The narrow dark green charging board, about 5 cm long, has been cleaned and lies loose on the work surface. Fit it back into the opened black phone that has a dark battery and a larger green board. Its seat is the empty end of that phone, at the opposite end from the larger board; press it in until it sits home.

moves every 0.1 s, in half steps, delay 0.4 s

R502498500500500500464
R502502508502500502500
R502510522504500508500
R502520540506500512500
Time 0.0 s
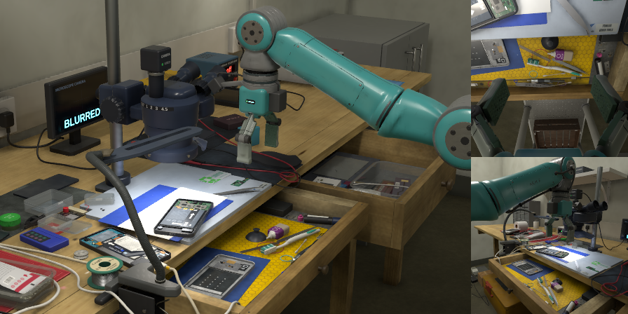C519 R515620593500600500548500588096

R502530558510500518500
R500536570512500522500
R498538578512500524500
R496538576512500524500
R496534568512500522500
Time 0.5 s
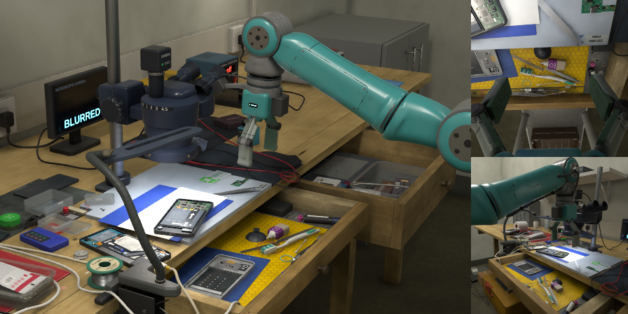C519 R515625601492600505548500588076

R498526554512500516500
R498516536508500512500
R500508520504500508500
hold
hold
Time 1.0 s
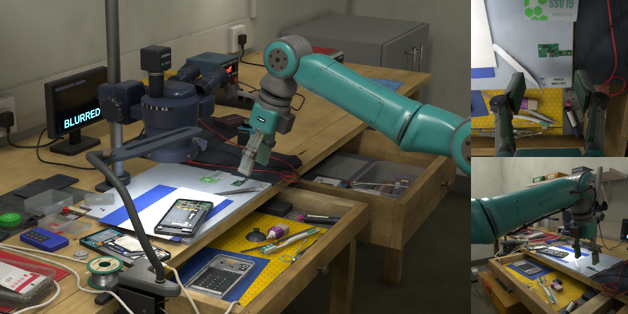C519 R514635620473595514548500588060

hold
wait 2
R502494498
hold
R500496498
hold
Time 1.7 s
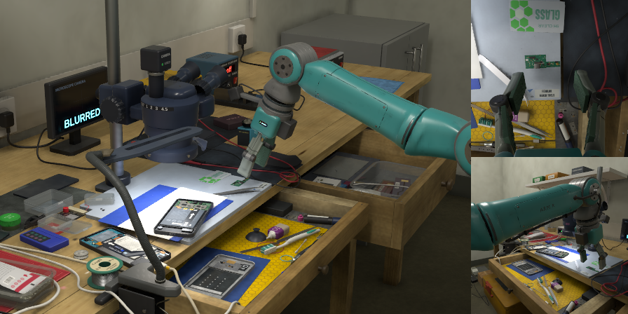C519 R514637623470594516548500588060

hold
R492504500
R480512500
R476516502
R478518502502500500500
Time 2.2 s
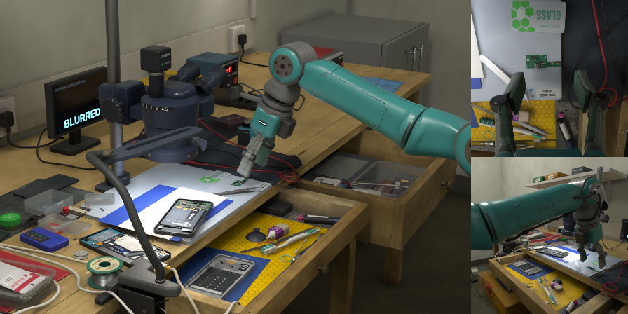C519 R513636623470594516548500588060

R486514502
R494512502
hold
hold
R502498498500500500485
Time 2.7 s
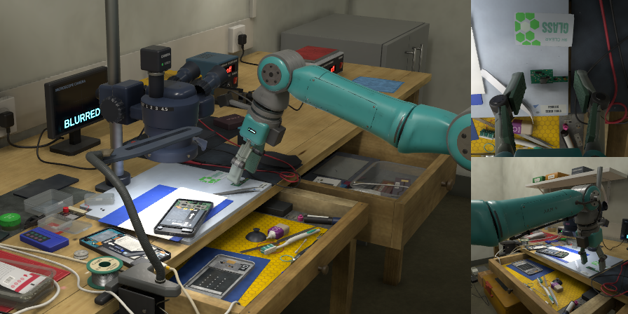C519 R508641624470594517548500588060

hold
hold
hold
hold
R502498500
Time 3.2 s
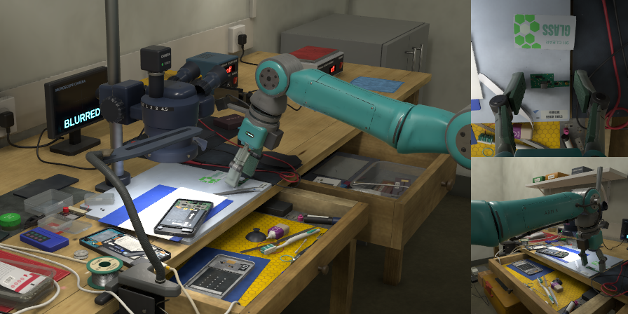C519 R507642624470594517548500588059

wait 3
R502496500500506500500
R502494500500516500500
R500492500500526500500
R500492498500532500500
R500494498500534500500
R500496498502536500500
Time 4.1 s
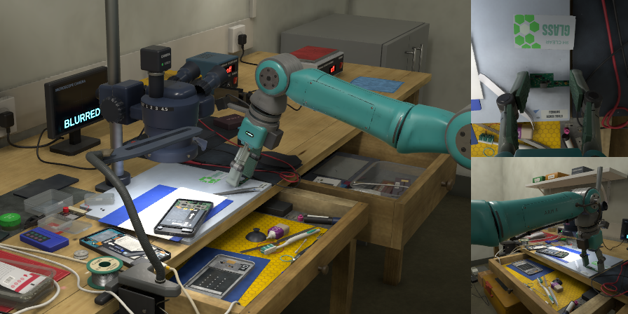C519 R507642624470594517549500587049

R502498500502536500500
R502500500500532502500
R502500498500524502500
R502500498500516500510
R500498498500508500508
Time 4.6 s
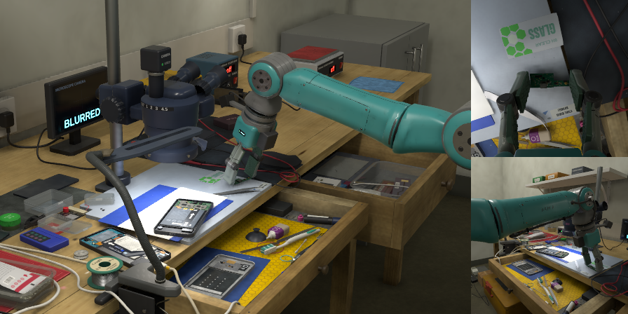C519 R507641624478594526575499566049

hold
R502498500
hold
hold
R502494498
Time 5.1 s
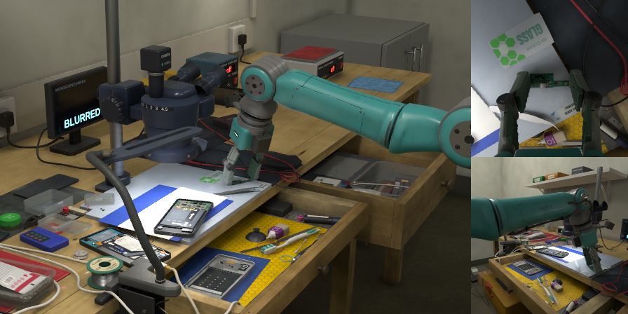C519 R507642624482594529585500552049

R502484498500498500500
R502478500500494500500
R502482500500484500500
R502492500500474500500
R500496500500468500500
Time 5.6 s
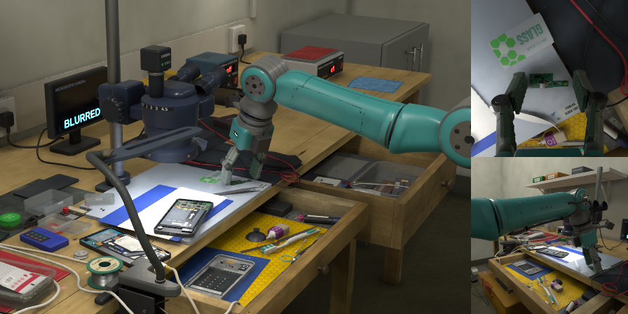C519 R507641624482594529585500553057

R500496500500464500473
R502494500500464500500
R502494500500464500500
R502496500500464500500
R502496500500464500500
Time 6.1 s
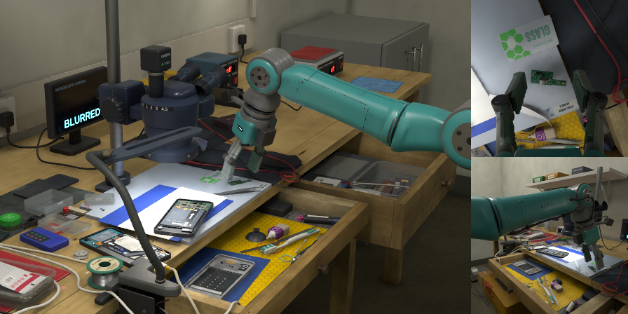C519 R507639624476594525572500570057

R502496500500464500500
R502496500500464500500
R502494500500464500500
R500494498500464500500
R502496498498464500500
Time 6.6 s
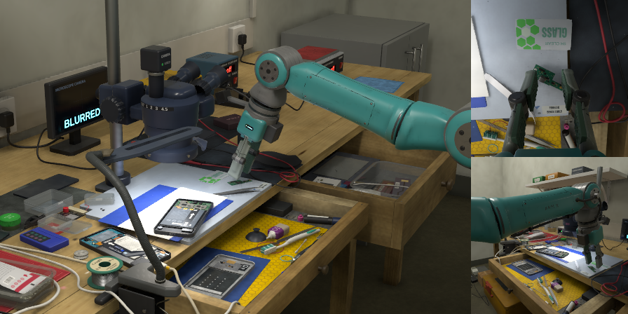C519 R507638624469594515543499590030

R502496500498464500500
R502496500500464500500
R502496500500464500500
R502494500500464500500
R504494498500464500500
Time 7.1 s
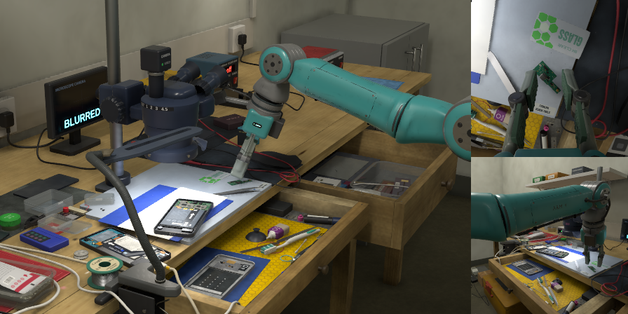C519 R507638624466594503510500600030

R504496500500464500500
R502496500500464500500
R502494498500466500500
R502494498500470500500
R502496500500478500500
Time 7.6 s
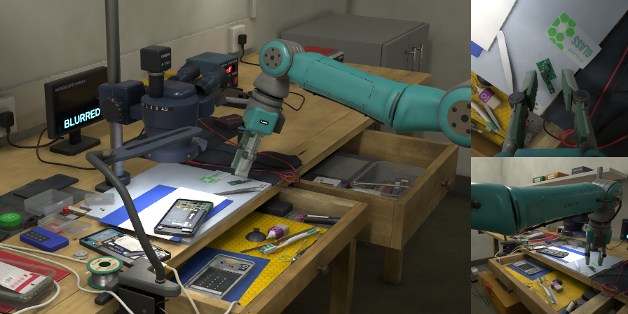C519 R507637624467594492475500597030

R502496500500484500500
hold
hold
hold
hold
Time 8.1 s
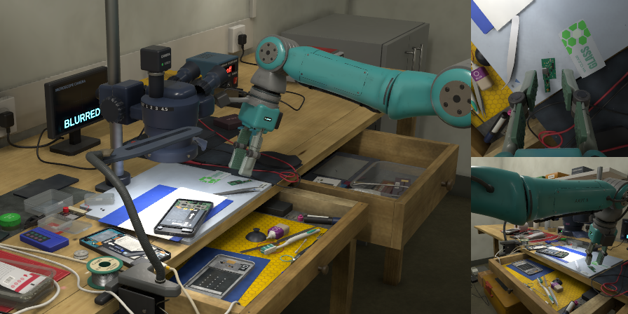C519 R508637624471594483449500586030

hold
hold
R504498500
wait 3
R492504494
R486514490498500502500
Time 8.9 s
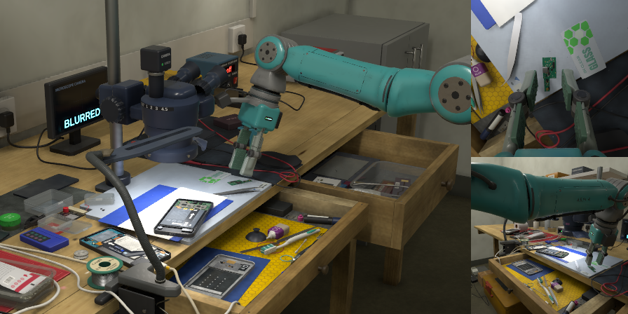C519 R508637624471594482448500585030

R488516490
R494514494
R498506496
hold
hold
R502498498500500500482
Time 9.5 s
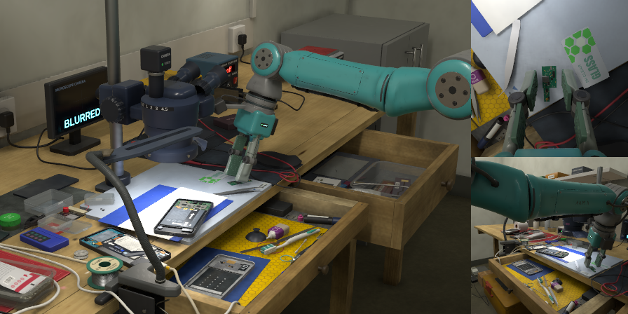C519 R505641623471594481448500585030

hold
hold
hold
hold
hold
hold
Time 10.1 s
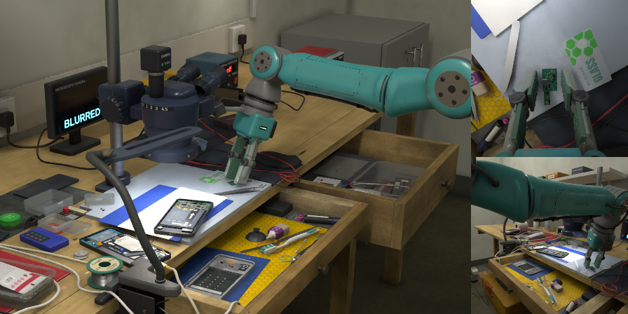C519 R505642623471594481448500585024

hold
R502480498
R500464494502502500500
R496464476504508504500
R492472452504516508500
R488478428504522512500
R484480410506528516500
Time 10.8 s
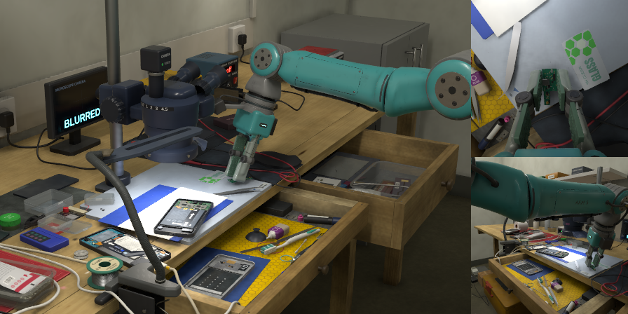C519 R505638622470594482448500586018

R482486402506530518500
R482490402504530518500
R478496404502530518500
R474498404502528518500
R468498406500528516500
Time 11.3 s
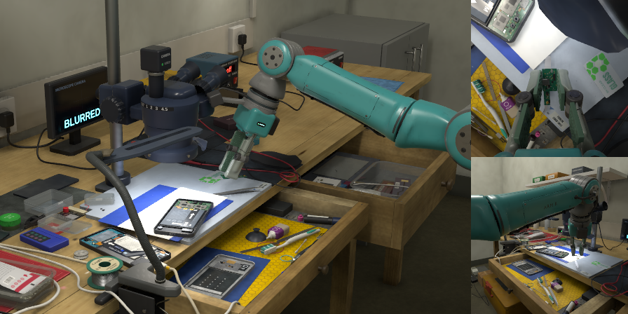C519 R501632603457590495469490594018

R460498410496530514500
R456498414492530506500
R456500420488528498500
R460502434484524490500
R464506450484520488500
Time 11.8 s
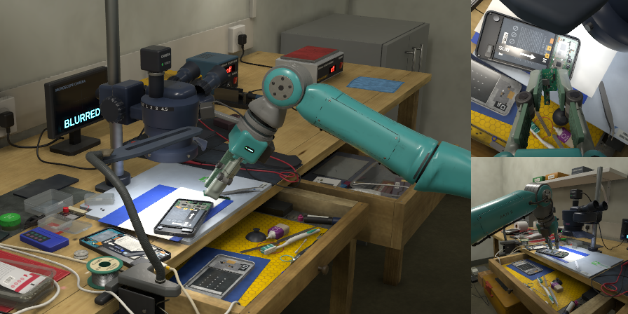C519 R493632577445583510499487599018

R474506468488514488500
R486504480492510492500
R494500492
R500498498498500500500
hold
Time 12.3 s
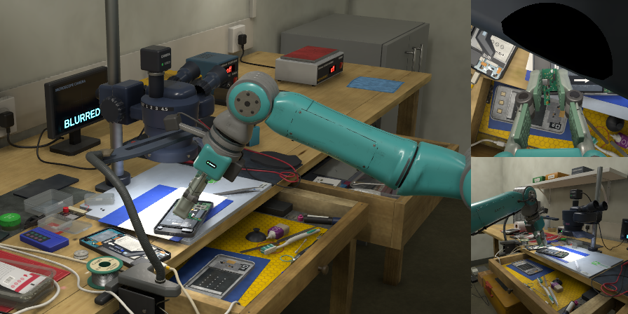C519 R482634561454588511519498598018

hold
hold
hold
R500496502
R500496504
hold
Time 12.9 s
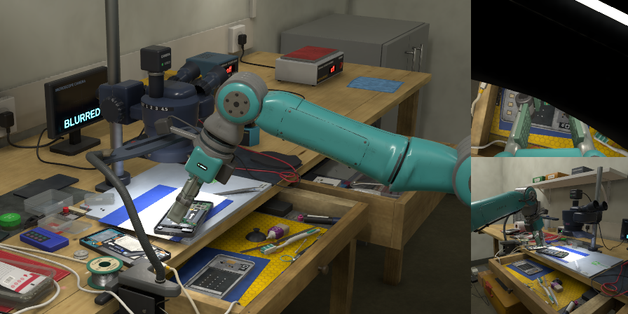C519 R481634559455589510521500598018

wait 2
R496506500
R488514502
R490512502
R496508500
R500508500
